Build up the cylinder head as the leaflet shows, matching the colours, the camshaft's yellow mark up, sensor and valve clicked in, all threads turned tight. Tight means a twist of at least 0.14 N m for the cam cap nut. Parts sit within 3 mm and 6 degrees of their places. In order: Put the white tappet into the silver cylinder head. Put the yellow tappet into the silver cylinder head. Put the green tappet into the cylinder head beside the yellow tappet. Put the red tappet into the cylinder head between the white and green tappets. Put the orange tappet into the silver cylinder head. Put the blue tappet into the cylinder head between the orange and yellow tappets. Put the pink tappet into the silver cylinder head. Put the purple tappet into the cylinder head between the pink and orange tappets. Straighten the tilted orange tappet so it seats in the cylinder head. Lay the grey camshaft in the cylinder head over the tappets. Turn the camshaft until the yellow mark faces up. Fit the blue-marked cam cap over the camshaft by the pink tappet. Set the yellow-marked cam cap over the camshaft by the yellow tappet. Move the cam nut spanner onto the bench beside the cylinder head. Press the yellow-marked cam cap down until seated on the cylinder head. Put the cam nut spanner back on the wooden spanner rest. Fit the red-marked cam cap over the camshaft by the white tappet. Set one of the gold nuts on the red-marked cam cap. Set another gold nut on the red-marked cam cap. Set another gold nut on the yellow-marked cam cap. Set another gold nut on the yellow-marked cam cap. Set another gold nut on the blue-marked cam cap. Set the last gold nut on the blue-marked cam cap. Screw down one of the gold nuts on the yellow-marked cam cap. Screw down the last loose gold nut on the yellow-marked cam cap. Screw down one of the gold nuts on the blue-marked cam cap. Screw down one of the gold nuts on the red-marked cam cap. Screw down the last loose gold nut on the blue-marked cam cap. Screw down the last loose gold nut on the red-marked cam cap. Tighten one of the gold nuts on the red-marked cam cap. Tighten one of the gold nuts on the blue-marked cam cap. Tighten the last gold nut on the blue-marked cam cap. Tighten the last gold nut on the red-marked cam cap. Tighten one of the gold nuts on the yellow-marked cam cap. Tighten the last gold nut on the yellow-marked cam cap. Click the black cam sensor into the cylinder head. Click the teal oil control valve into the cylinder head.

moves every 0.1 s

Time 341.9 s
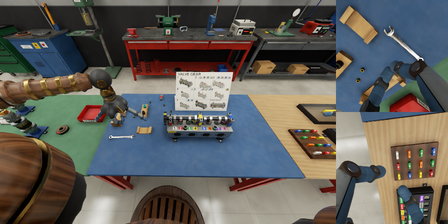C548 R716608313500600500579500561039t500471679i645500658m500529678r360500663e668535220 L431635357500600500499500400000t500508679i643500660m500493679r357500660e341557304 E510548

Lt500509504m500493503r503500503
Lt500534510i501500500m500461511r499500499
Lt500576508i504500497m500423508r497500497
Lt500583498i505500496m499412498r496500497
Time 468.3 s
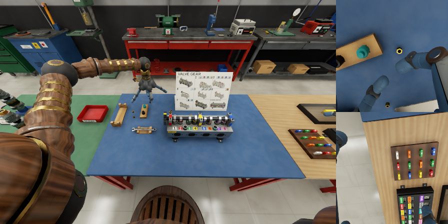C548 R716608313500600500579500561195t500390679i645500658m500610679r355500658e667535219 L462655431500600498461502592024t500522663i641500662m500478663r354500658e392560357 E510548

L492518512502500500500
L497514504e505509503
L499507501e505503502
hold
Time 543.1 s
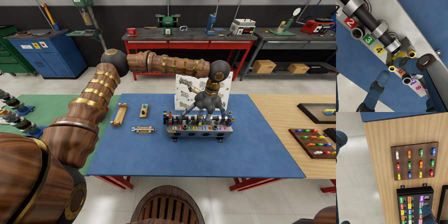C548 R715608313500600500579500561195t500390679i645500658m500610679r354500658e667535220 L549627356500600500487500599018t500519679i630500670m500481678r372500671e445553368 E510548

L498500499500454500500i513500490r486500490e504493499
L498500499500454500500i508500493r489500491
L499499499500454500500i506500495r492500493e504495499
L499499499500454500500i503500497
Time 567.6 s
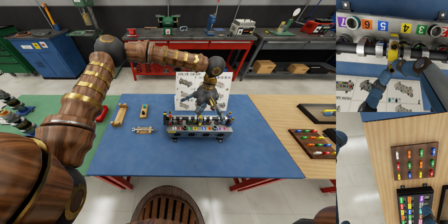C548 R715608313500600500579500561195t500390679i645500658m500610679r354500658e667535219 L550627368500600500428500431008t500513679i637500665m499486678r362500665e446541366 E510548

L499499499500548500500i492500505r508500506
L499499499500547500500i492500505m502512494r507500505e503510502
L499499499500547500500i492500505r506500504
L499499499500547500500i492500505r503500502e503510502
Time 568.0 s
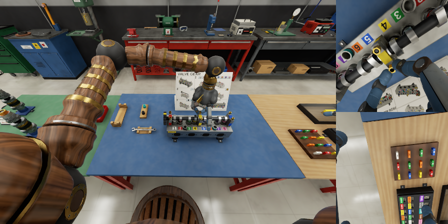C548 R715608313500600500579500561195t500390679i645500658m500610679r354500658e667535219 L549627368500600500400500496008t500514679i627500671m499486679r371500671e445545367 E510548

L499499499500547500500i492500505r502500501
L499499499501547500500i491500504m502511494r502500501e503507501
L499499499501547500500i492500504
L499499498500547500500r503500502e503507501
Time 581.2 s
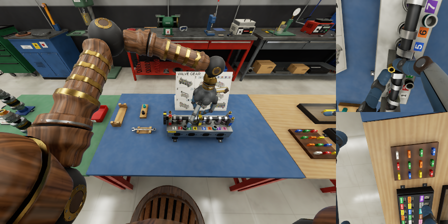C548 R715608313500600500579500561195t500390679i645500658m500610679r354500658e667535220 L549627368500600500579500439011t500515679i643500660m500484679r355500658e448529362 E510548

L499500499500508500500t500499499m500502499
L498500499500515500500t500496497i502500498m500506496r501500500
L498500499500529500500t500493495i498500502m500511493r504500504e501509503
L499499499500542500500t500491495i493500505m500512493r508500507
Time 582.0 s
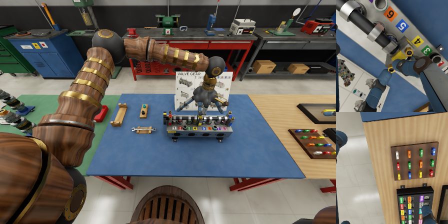C548 R715608313500600500579500561195t500390679i645500658m500610679r354500658e667535219 L549628368500600500485500401008t500514678i628500672m500486679r368500669e446537365 E510548

L499499499500548500500
L499499499500548500500i502500498r505500503e502512503
L499499498500548500500r506500503
L499499498500548500500e502509502
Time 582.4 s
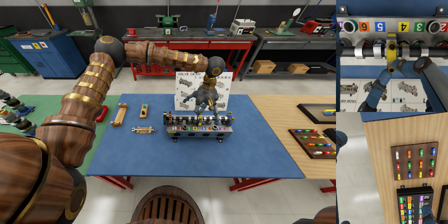C548 R715608313500600500579500561195t500390679i645500658m500610679r354500658e667535219 L549628368500600500422500437008t500513678i624500674m499485679r376500673e445542366 E510548

L499499499500548500500r505500502
L499499498500548500500r505500502e502510502
L499499498500547500500r505500502
L499499498500547500500r505500502e503510502
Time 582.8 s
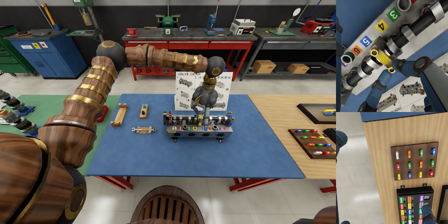C548 R715608313500600500579500561195t500390679i645500658m500610679r354500658e667535219 L549628368500600500400500505008t500514678i623500675m499486679r382500676e445546367 E510548

L499499498500548500500
L499499498500548500500e503507501
L499499498500548500500
L499499498501548500500e503508501
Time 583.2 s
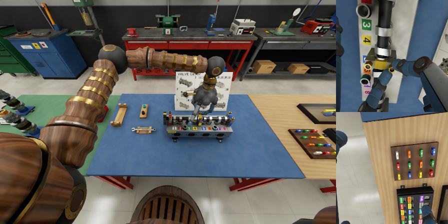C548 R715608313500600500579500561195t500390679i645500658m500610679r354500658e667535219 L549628368500600500429500570008t500514679i623500675m499486678r384500677e445550367 E510548

L499499498500548500500e502508501
L498499498500548500500e502507501
L498499498500548500500
L499499498500548500500i506500496m503511494e503507501
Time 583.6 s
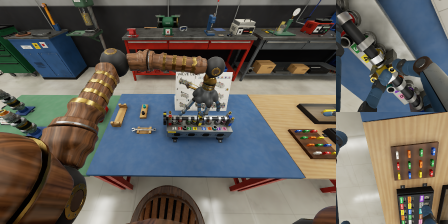C548 R715608313500600500579500561195t500390679i645500658m500610679r354500658e667535219 L549628368500600500494500600008t500514679i623500675m499486678r384500677e444553368 E510548

L499500498500548500500e503503500
L498499498500548500500
L498499499500548500500e502508501
L498499499500547500500
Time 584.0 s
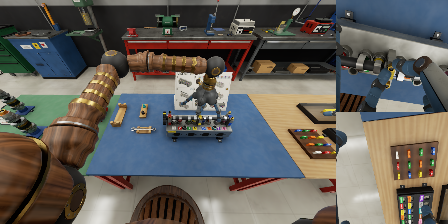C548 R715609313500600500579500561195t500390679i645500658m500610679r354500658e666535219 L549628368500600500563500578008t500514679i624500674m501486678r385500677e445556368 E510548

L498499499500546500500e502503500
L498500499500532500500m500510494
L498499499500513500500
hold
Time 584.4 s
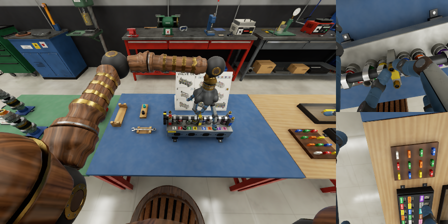C548 R715608313500600500579500561195t500390679i645500658m500610679r354500658e666535220 L549627368500600500587500549008t500514679i624500674m501486678r385500677e444555368 E510548

hold
L498499499500496500500t500495497i504500498m500506497
L498498499500491500500t500499499i501500499m500501499
L498498499500481500500t500501500i499500500m500499500
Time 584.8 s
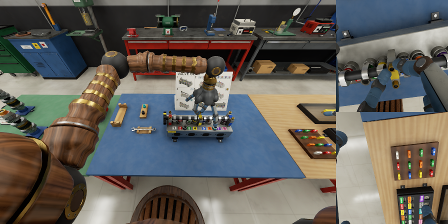C548 R715608313500600500579500561195t500390679i645500658m500610679r354500658e666535220 L549627368500600500582500558010t500515679i625500674m501486678r385500677e444555368 E510548

L498498499500471500500t500501500i499500501m500498500e503498500
L499498499500463500500t500501500i496500502m500498500
L499499499501457500500t500502499m500497500e504493499
L499500499500454500500t500502499i504500497r494500497
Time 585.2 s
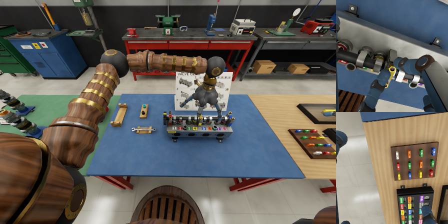C548 R715608313500600500579500561195t500390679i645500658m500610679r354500658e667535219 L549627368500600500536500593015t500518679i621500676m501483678r384500677e445554368 E510548

L499498499500453500500t500502499i507500496e503494499
L499498500500454500500t500501500r495500498
L499499499500454500500i511500493m499499500r487500493e503495499
L499500499500454500500i514500490r484500491
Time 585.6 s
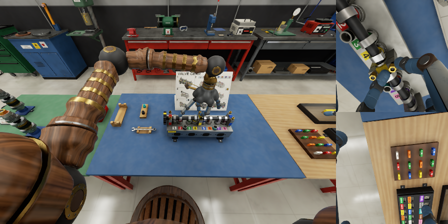C548 R715607313500600500579500561195t500390679i645500658m500610679r354500658e667534220 L549627368500600500466500594018t500519679i632500669m501482678r373500671e445551367 E510548

L499499499500454500500r484500489e503494499
L499498499500454500500i508500494r486500490
L498499499500454500500i506500495m500499500r490500492e503496500
L498500499500454500500i505500495
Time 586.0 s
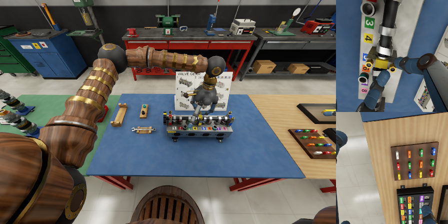C548 R715608313500600500579500561195t500390679i645500658m500610679r354500658e667535220 L549628368500600500413500550018t500519679i642500661m500481678r356500659e445549367 E510548

L499499500500453500500r498500498e503494499
L499500499500452500500i504500497r497500497
L499498499500452500500i505500496r496500496e503491498
L499498499500452499500
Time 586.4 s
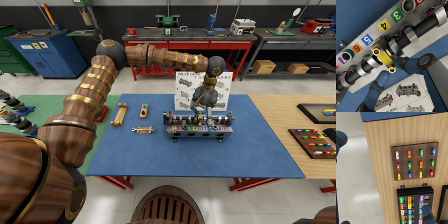C548 R715608313500600500579500561195t500390679i645500658m500610679r354500658e667535219 L549627368500600500402500479019t500520679i646500658m500481678r357500660e445545366 E510548

L499499499500452499500i501500499r496500496e503491498
L498500499500452500500
L499499499500452500500i501500499r495500496
L499499500500452500500i502500498e505492498
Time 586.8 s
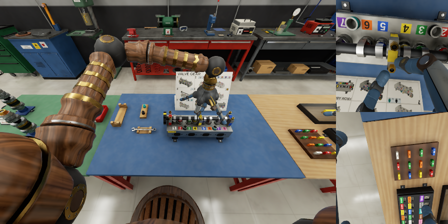C548 R715608313500600500579500561195t500390679i645500658m500610679r354500658e667535220 L549627368500600500442500419019t500520679i644500659m500481678r355500659e446541366 E510548

L498499500500452500500r497500497
L499498499500452500500e504489497
L499499498500452499500r501500500
L499499499500452499500i503500497e505490497
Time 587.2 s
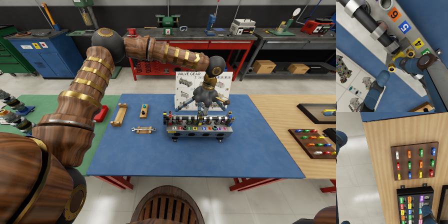C548 R715608313500600500579500561195t500390679i645500658m500610679r354500658e667535220 L549627368500600500512500401019t500520679i644500660m500481678r354500657e446536364 E510548

L498500499500452500500
L498500499500452500500r499500500e506490497
L499500499500453499500r500500501
L499500499500461500500r500500501e506492497
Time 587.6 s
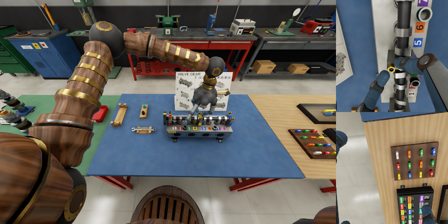C548 R715608313500600500579500561195t500390679i645500658m500610679r354500658e667535220 L549628368500600500574500433019t500520679i644500660m500481678r353500657e447531363 E510548

L499500499500480500500
L499499499
L498499499500500500500r499500499
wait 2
L499499500500501500500t500496500i502500498m500503500
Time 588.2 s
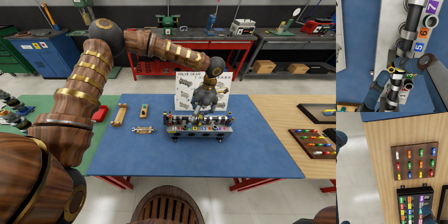C548 R715608313500600500579500561195t500390679i645500658m500610679r354500658e667535220 L549628368500600500581500441019t500520679i644500660m500481678r355500659e448530362 E510548

L499499500500502500500t500495500m500504500
L499499499500502500500t500495500
L498499499500503499500t500495500m500504500
L498499499500508499500t500500499m500504500
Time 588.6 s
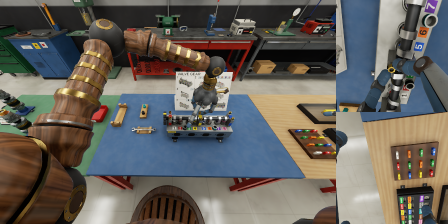C548 R715608313500600500579500561195t500390679i645500658m500610679r354500658e667535220 L549628368500600500579500438011t500515679i643500661m500484679r355500659e448530362 E510548

L498499499500515500500t500498498m500503498r499500499
L499500499500529500500t500494496i500500499m500507495r502500501e503510503
L499500499501542500500t500490495i496500503m500511493r506500505
L499499499501547500500i493500506r509500507e501513504
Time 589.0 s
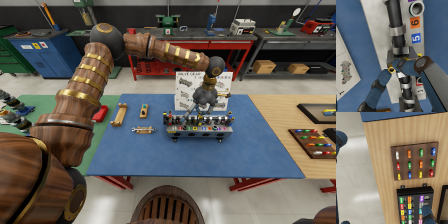C548 R715608313500600500579500561195t500390679i645500658m500610679r354500658e667535220 L549628368500600500546500411009t500514678i639500664m500485678r360500663e447534364 E510548

L499499499500548500500t500492496i494500505r507500505
L499499499500548500500t500493496i495500503r505500504e501512503
L499499499500548500500i496500503
L499498499500548500500i498500501r500500499e502512503
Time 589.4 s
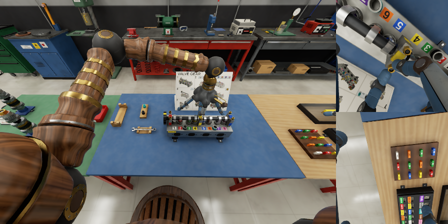C548 R715608313500600500579500561195t500390679i645500658m500610679r354500658e667535220 L549628368500600500475500403009t500513678i629500671m500485678r370500671e446539365 E510548

L499499499500547500500
L499499499500547500500r502500501e502509502
L499498499500548500500i497500502r508500504
L499498499501548500500i494500503e503510502
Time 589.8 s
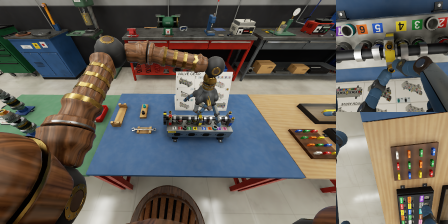C548 R715608313500600500579500561195t500390679i645500658m500610679r354500658e667535219 L549628368500600500417500444009t500513678i629500671m500485678r373500672e445543366 E510548

L499499499500548500500
L499499499500548500500r506500503e503510502
L499499499500548500500i495500502r506500503
L499498498500548500500i494500503e503507501
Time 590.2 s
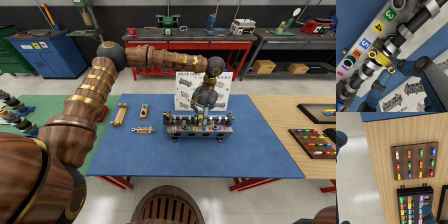C548 R715608313500600500579500561195t500390679i645500658m500610679r354500658e667535219 L549628368500600500401500514009t500514678i622500674m500485678r382500676e445548367 E510548

L499498498500547500500
L499498498501547500500i495500502e503507501
L499499498501548500500
L499499498500548500500e503507501
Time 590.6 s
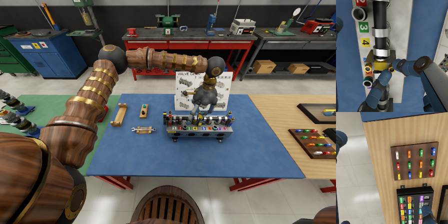C548 R715608313500600500579500561195t500390679i645500658m500610679r354500658e667535219 L549628368500600500436500577009t500514678i616500677m500486678r384500677e445550367 E510548

L499498499500548500500
L499498499500548500500e503507501
L498499498500548500500e502506501
L498498498500548500500
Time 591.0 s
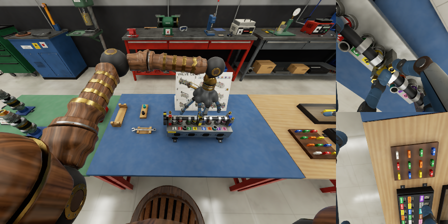C548 R715608313500600500579500561195t500390679i645500658m500610679r354500658e667535219 L549628368500600500503500600009t500514678i615500677m500486678r384500677e445554368 E510548

L498498499500548500500e503504500
L499499499500548500500
L499498498500547500500e503504500
L498498499500545500500
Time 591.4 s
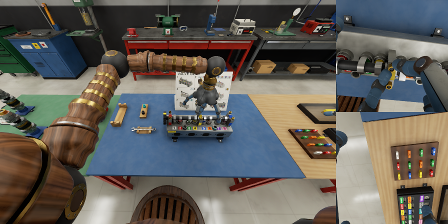C548 R715607313500600500579500561195t500390679i645500658m500610679r354500658e666535219 L549627368500600500569500572009t500514678i615500677m500486678r384500677e445555368 E510548

L498498499500532500500
L498498499500513499500
hold
L498498499500500500500
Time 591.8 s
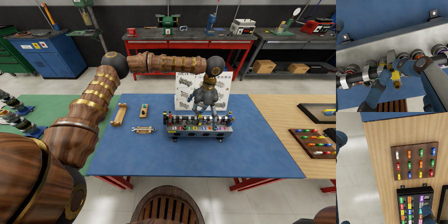C548 R715607313500600500579500561195t500390679i645500658m500610679r354500658e666535219 L549627368500600500587500550009t500514678i615500677m500486678r384500677e444556368 E510548

hold
Lt500493496m501508495
L499498499500497500500t500497499m500504498
L498498499500494500500t500501500m500499500
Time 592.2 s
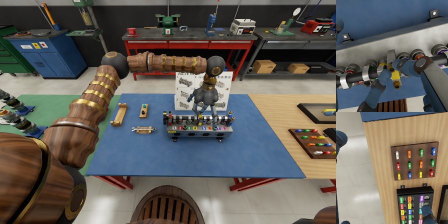C548 R715607313500600500579500561195t500390679i645500658m500610679r354500658e666535219 L549627368500600500586500551009t500514679i615500677m500486678r384500677e444556368 E510548

L498497499501485500500t500501500e503496500
L499497499501474500500t500502500m500498500
L499498499500464500500t500502499m500497500e504494499
L499500499500458500500m500498500
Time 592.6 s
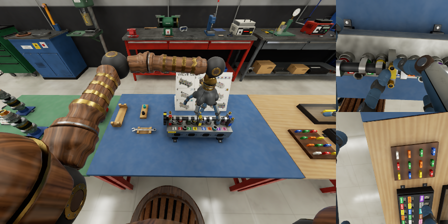C548 R715608313500600500579500561195t500390679i645500658m500610679r354500658e667535220 L549627368500600500562500578013t500517679i615500677m500484678r384500677e445555368 E510548

L499499499500455500500e503495499
L499499499500454499500t500501500i510500495m500499500r490500495
L498499499500454500500i520500489m500499501r483500491e502497500
L498499499500454500500i520500488m500498501r481500489e504496500
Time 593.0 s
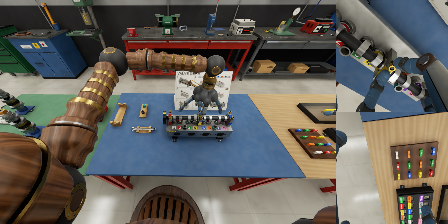C548 R715608313500600500579500561195t500390679i645500658m500610679r354500658e667535220 L549627368500600500498500600016t500519678i624500673m500482678r376500673e444552368 E510548

L499499499500453500500i519500487r484500489e504493499
L499500499500453500500i512500491r487500490
L499499500500454500500t500501501i508500494r490500492e503495499
L499498500500454499500i505500496
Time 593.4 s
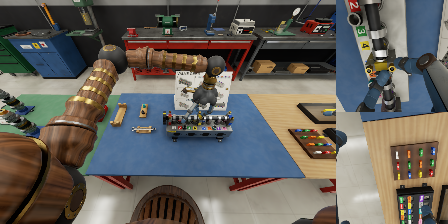C548 R715608313500600500579500561195t500390679i645500658m500610679r354500658e667535220 L549627368500600500433500574018t500519678i643500660m500481679r358500661e445549367 E510548

L499499499500454499500r497500497e503494499
L499500499500454500500
L499499499500453500500r499500499e505494499
L499499499500452500500
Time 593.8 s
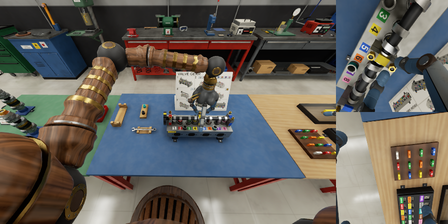C548 R715608313500600500579500561195t500390679i645500658m500610679r354500658e667535220 L549627368500600500401500512019t500520679i645500658m500481679r355500658e445546367 E510548

L498499499500452500500e503492498
L498499499500452499500
L499498499500452499500e503491498
L499499499499452500500
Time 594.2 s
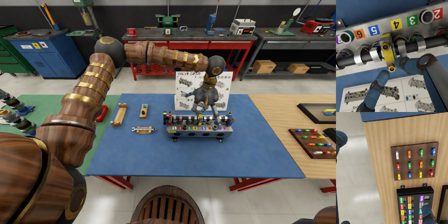C548 R715608313500600500579500561195t500390679i645500658m500610679r354500658e667535220 L549627368500600500419500442019t500520679i645500658m500481679r354500658e445542366 E510548

L499499499500452500500e505492498
L499500499500452500500
L499499499500452499500e504491498
L499499499500452499500
